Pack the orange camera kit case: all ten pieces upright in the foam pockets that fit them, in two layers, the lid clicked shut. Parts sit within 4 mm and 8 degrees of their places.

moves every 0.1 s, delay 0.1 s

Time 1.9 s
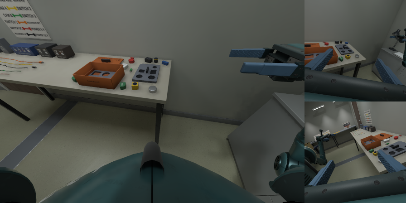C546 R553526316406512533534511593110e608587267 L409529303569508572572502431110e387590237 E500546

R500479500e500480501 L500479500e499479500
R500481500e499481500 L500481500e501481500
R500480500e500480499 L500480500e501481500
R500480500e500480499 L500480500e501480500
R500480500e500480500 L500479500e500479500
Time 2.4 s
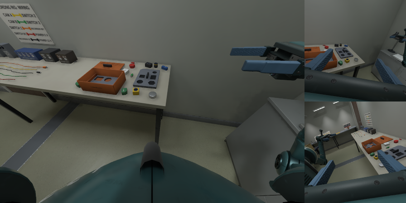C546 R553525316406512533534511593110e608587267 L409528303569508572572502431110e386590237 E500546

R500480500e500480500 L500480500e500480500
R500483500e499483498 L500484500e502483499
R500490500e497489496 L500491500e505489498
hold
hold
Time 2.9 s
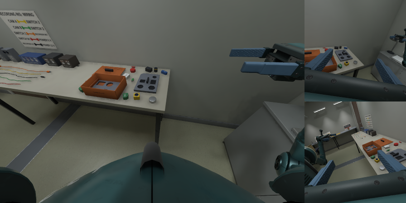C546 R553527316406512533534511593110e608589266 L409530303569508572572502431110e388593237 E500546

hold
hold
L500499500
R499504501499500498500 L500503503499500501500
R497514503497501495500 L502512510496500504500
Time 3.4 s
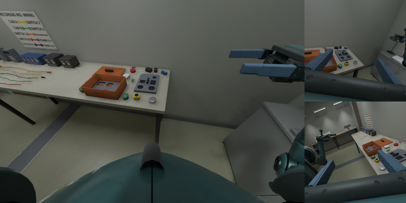C546 R553528316406513533534511593110e608589266 L409531304569509572572502431110e388593237 E500546

R494525505494502490500 L503522519492500507500
R491536507492503485500 L505531528489500511500
R490544509491504482500 L505539534487500513500
R491550510489505480500 L505544537485500515500
R492551510488506478500e512488498 L504546538483500516500
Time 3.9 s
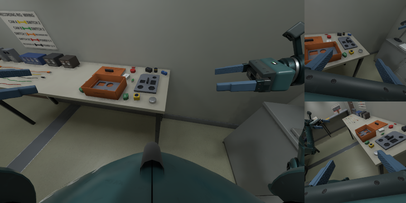C546 R548549320417544534544514589110e614585262 L412548319565538566571501430110e381585236 E500546

R495550509489507478500e510486503 L502546538483500517500
R498543508491507480500e508486505 L500542534484499516500
R501533505493506483500e505488507 L498533527487499514500
R503525504494506486500 L496526521489499512500e484455514
R503523504495506487500 L495525519489499511500e490465519
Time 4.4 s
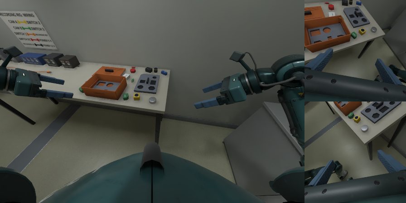C546 R547571324442575533559510580110e617579265 L412570336550571550570501429110e369562243 E500546

R504522504495505487500 L493524518489499510500e500488527
R504521503495505487500 L493523518489499510500e508505534
R504520503496505488500 L495523518490500510500
R504518503497504490500 L496520516491500510500
R503515503497504492500 L496516513492500508500
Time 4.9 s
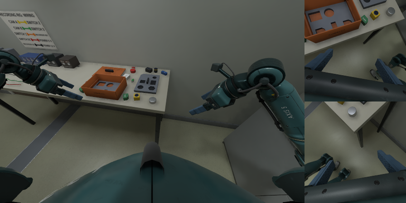C546 R549583326464588530568502574110e616577270 L410582346534588534570500429110e373563260 E500546

R501508501498502495500 L498509508495500505500
R500502500
hold
L500500499
hold
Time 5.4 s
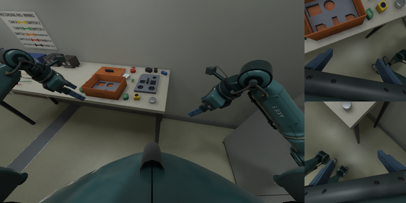C546 R550585327469590529569500572110e615577271 L409585348530591530570500429110e375564264 E500546

B501502500
B504505499
B507508497
B510512496
B513515495
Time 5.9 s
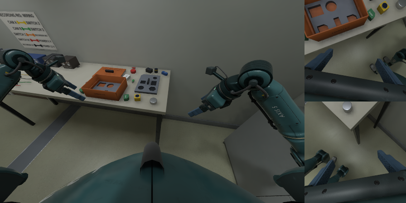C546 R550585326469590529569500572110e615577271 L409585348530591530570500429110e375564264 E500546

B516518495
B518522494
B521525493
L499500500 B523527491
B525529491
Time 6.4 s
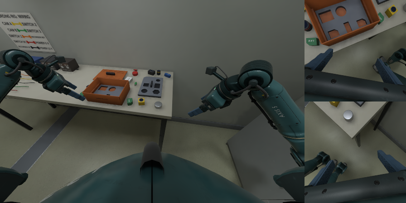C546 R550585326469590529569500572110e615577271 L409585348530590530570500429110e375564264 E500546

B527531490
B528533490
B530535490
B531537489
B532537489
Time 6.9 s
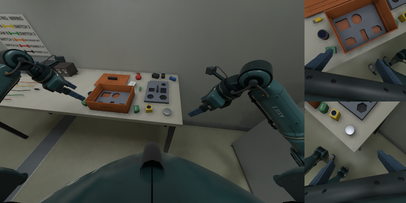C546 R550585327469590529569500572110e617577270 L409585348530591530570500429110e377564261 E500546

B532537489
B532537488
B532538488
B532538489
B531536489
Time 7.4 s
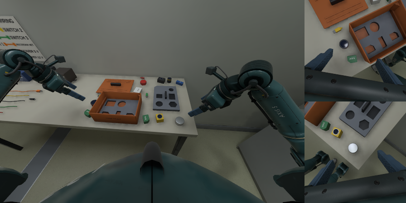C546 R550585326469590529569500572110e615577271 L409585348530591530570500429110e375564264 E500546

B530535489
B529534490
B528533490
B526530491
B524528492
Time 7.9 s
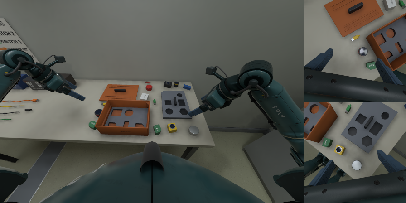C546 R550585326469590529569500572110e615577271 L409585348530591530570500429110e375564264 E500546

B522526492
B519523493
B516519494
B514516495
B512514496
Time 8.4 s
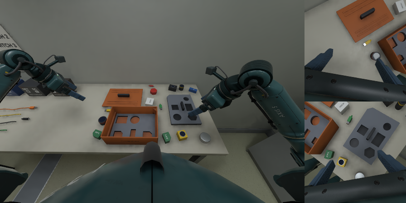C546 R550585326469590529569500572110e615577271 L409585348530591530570500429110e375564264 E500546

B508510497
B505506498
hold
hold
hold
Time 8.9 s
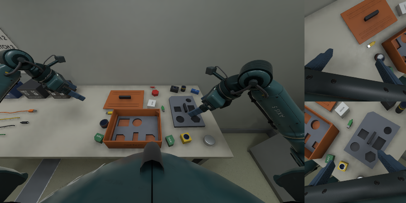C546 R550585326469590529569500572110e615577271 L409585348530591530570500429110e375564264 E500546

hold
hold
R506505494500499499462
R513511486499497499500
R520518478499496499500
R525522474498495499500
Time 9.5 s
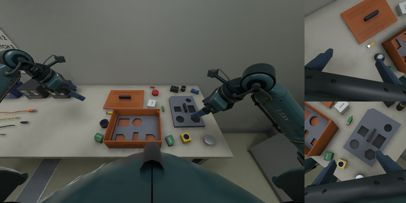C546 R554588322469591528567500574092e621575262 L409585348530590530570500429110e375564264 E500546

R524521475498496498500e526477454
R522519478499496498500e522471459
R520518479499496499500e514478462
R520518478498496499500e504498462
R521520477498496498500e495512463
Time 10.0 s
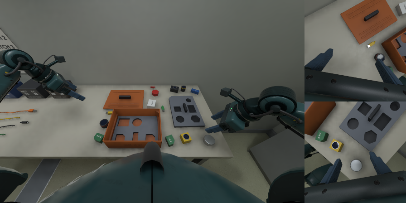C546 R565598311469592524561500579072e630565243 L409585348530590530570500429110e375564264 E500546

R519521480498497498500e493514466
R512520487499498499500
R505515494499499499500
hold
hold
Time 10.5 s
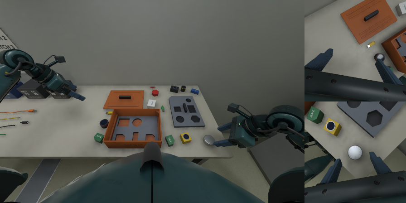C546 R572608302470593520556500583072e627571228 L409585348530590530570500429110e375564264 E500546

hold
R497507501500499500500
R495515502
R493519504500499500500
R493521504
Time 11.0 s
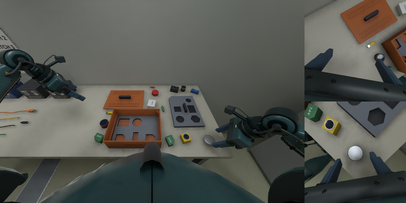C546 R571612303470593520556500583072e627572229 L409585348530591530570500429110e375564264 E500546

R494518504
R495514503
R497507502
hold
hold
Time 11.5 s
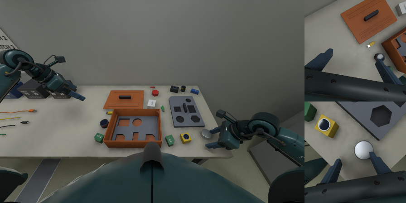C546 R569619305471593521555499583072e626574231 L409585348530590530570500429110e375564264 E500546

R499506499
R499505500498500501500
R501500503498505501500
R503494507498510502500
R504487511498515502500
R504485513498517501500
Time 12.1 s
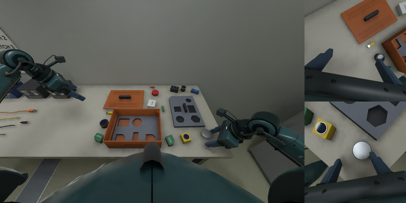C546 R570617307472593523564501577072e625575232 L409585348530591530570500429110e375564264 E500546

R500499511499511500500
R496514509500504500500
R495518507500501500500
R496516505
R497510502
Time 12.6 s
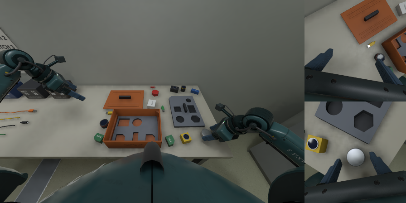C546 R569620312475594525574502567072e623580236 L409585348530591530570500429110e375564264 E500546

hold
hold
hold
R500500500500500500466
hold
hold
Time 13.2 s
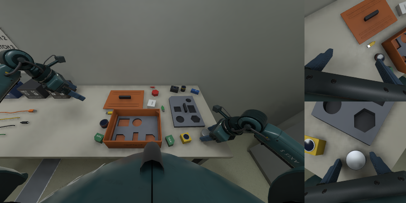C546 R568622312475594525574502567066e622580236 L409585348530591530570500429110e375564264 E500546

hold
hold
hold
R500498500
R500489500
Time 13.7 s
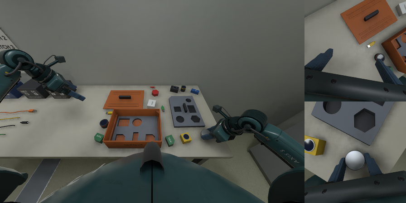C546 R568622312475594525574502567047e622580236 L409585348530591530570500429110e375564264 E500546

R500477501
R496466501
R489461502
R473465504
R457474507500499500500
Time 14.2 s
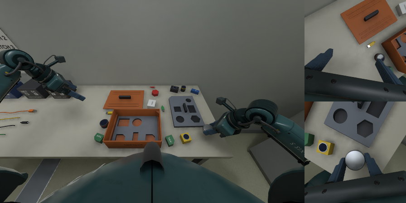C546 R565606313475594525575502567047e623579247 L409585348530591530570500429110e375564264 E500546

R446482509501499500500
R441487510501499500500e468510561
R440489509501498500500e469498560
R440489509e467489559
R439490510500499501500e465481557
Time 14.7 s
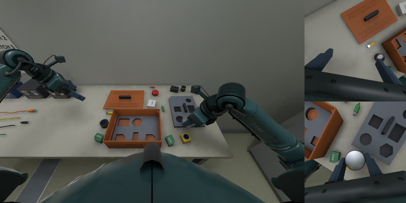C546 R534598318476594525573501568047e604582280 L409585348530591530570500429110e375564264 E500546

R439491510501499501500e459482551
R439491509501498501500e453483544
R440490509e448487536
R441492510500499501500e450482531
R443496510e453482524
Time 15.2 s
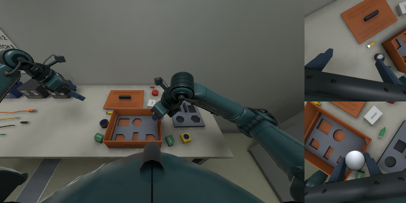C546 R501593323475594525572500570047e578572303 L409585348530591530570500429110e375564264 E500546

R451504509501499501500
R461514508
R475522508
R488527507
R496529505
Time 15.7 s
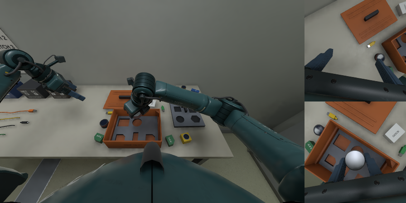C546 R480600327475593526571499570047e564572306 L409585348530591530570500429110e375564264 E500546

R499528504
R499525503
R500521503
R500512501
hold
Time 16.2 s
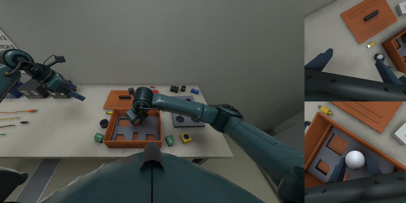C546 R479613329475593525571500570047e565577303 L409585348530591530570500429110e375564264 E500546

R500500500
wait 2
R501501501499500500500
R501503501
R500505500
R500505500
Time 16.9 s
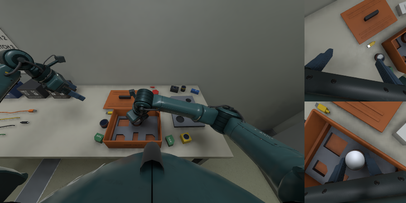C546 R479615329475594525571501570047e565578303 L409585348530591530570500429110e375564264 E500546

R500505500499500499500
R501505500
R500505500
R500505500
R500504500
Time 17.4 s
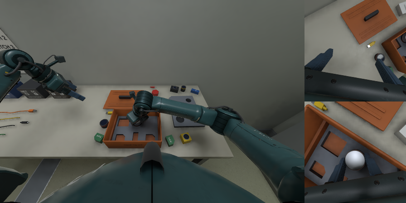C546 R479618330476594524571501570047e565578303 L409585348530591530570500429110e375564264 E500546

R500504500
R500505500
R500504500
R500504500
R500506500
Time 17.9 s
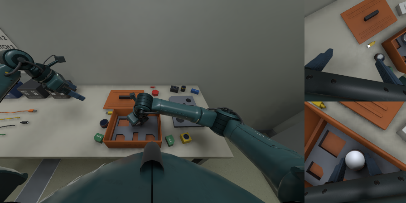C546 R479619330475594524571501570047e565579302 L409585348530590530570500429110e375564264 E500546

R500500500
hold
hold
hold
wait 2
R500496500
